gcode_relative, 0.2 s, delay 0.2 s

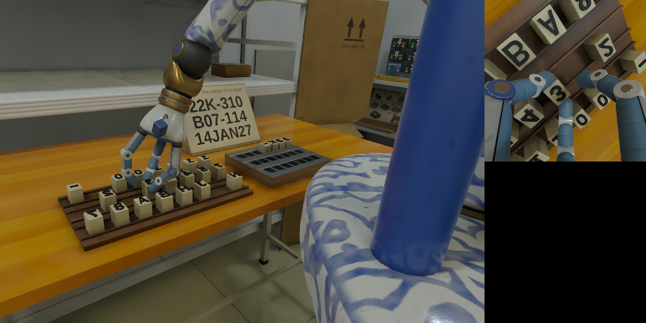R 294 459 48, -22 34 -91, 47 86 20, 31, tips 0 -24 147, 20 12 146, -21 13 147. Base. Camera -266 293 315, 93 -3 -37, -2 -100 5

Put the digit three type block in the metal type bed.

G91 G1 X19.6 Y-18.9 Z22.6 A0.0 B0.0 C0.0 S10.2
